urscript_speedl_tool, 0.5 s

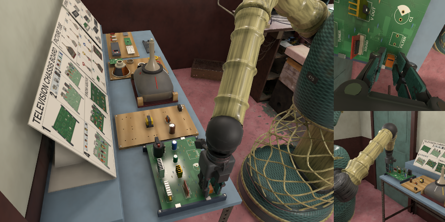R 141 616 367, -1 100 -1, 97 1 26, 26. Camera 658, 1 65 76, 100 -2 0

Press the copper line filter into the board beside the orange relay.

speedl(in_tool([0.077, -0.009, -0.081, 0.00, 0.00, 0.00]), a=5)
rq_move(170)
